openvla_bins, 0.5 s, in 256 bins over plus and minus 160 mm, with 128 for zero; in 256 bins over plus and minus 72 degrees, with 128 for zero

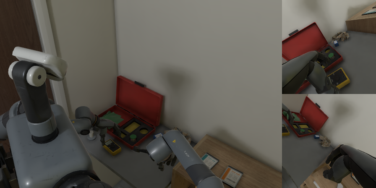R 95 291 1091, 1 82 57, 45 -51 73, 20, tips 17 28 124, 25 66 125, 6 65 125, -14 65 121. L -157 231 1378, 13 87 48, -74 41 -53, 80, tips 17 1 124, 28 -95 125, 6 -95 125, -17 -95 121. Base. Camera 1855, 0 -82 -57

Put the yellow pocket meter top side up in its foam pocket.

128 128 128 128 128 128 55 128 128 128 128 128 128 128 128 128 128 128 128 129 153 145 128 128 128 127 128 114 128 127 142 128 128 142 128 129 139 128 128 128 128
